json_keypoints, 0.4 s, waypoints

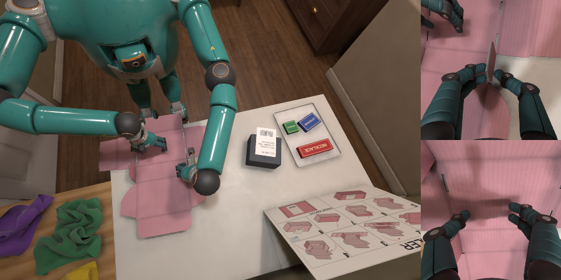R 452 -12 29, -1 2 -100, 4 100 2, 69, tips 0 -46 146, 12 39 147, -12 39 147. L 562 116 50, -43 -21 -88, -2 97 -22, 12, tips 0 14 145, 12 -15 147, -12 -15 147. Base. Camera 736 159 751, -35 8 -93, 24 97 0
{"right": {"points": [453.0, -14.0, 149.5, 450.2, -56.2, 28.7, 453.7, 32.3, 30.2], "thumb": [0.0, -46.4, 145.7], "index": [11.5, 39.0, 146.6], "middle": [-11.5, 39.5, 146.6]}, "left": {"points": [613.6, 141.2, 155.7, 562.0, 131.4, 46.6, 562.8, 100.1, 53.7], "thumb": [0.0, 14.3, 145.3], "index": [11.5, -14.8, 146.6], "middle": [-11.5, -14.9, 146.6]}, "base": [0.0, 0.0, 0.000]}

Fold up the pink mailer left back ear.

{"right": {"points": [450.0, -34.8, 220.8, 447.2, -72.3, 99.9, 450.4, 8.4, 101.8], "thumb": [0.0, -39.0, 145.5], "index": [11.5, 38.4, 146.6], "middle": [-11.5, 37.7, 146.6]}, "left": {"points": [613.0, 141.6, 156.0, 561.7, 125.9, 48.1, 562.2, 106.4, 52.6], "thumb": [0.0, 6.3, 145.4], "index": [11.5, -6.9, 146.6], "middle": [-11.5, -7.1, 146.7]}, "base": [-0.1, -0.3, 0.001]}
